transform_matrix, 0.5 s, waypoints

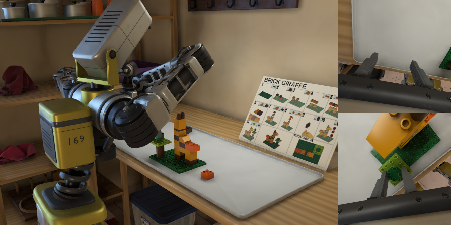R 307 104 108, 22 -11 -97, -45 -90 0, 30. L 311 332 117, 0 0 -100, 5 -100 0, 74. Base. Camera -346 -1005 549, 52 81 -27, 84 -54 -3
right matrix: 0.867 -0.446 0.222 0.307 -0.432 -0.895 -0.108 0.104 0.247 -0.002 -0.969 0.108; gripper: 0.030
left matrix: 0.999 0.053 0.001 0.311 0.053 -0.999 0.000 0.332 0.001 0.000 -1.000 0.117; gripper: 0.074
base: 0.000 0.000 0.000

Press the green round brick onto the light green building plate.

right matrix: 0.867 -0.445 0.224 0.308 -0.432 -0.896 -0.105 0.104 0.248 -0.006 -0.969 0.103; gripper: 0.021
left matrix: 0.998 0.059 0.003 0.311 0.059 -0.998 -0.001 0.331 0.003 0.001 -1.000 0.118
